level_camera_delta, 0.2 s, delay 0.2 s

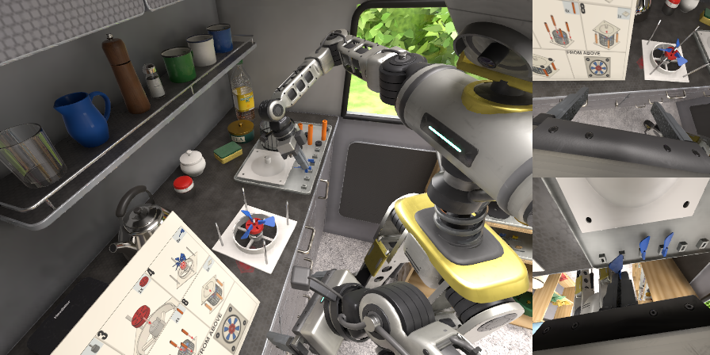R 80 556 682, 45 89 -12, 25 1 97, 3. L 12 488 207, -52 77 38, 59 0 81, 110. Base. Camera 1491, -5 66 75, 100 8 0

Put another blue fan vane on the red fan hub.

R468475442501431500497 L499500500500500500500 B500500500
